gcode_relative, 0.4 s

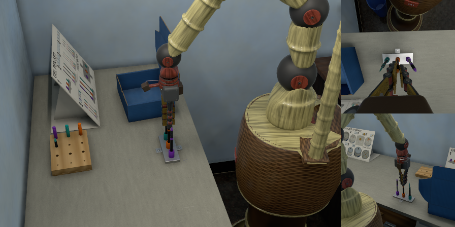R 452 -1 134, 0 0 -100, -26 96 0, 7. Base. Camera 367 1310 1193, 5 -79 -61, -100 -6 0

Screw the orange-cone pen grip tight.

G91 G1 X0.8 Y0.1 Z-0.1 A0.0 B0.0 C0.0 S16.7
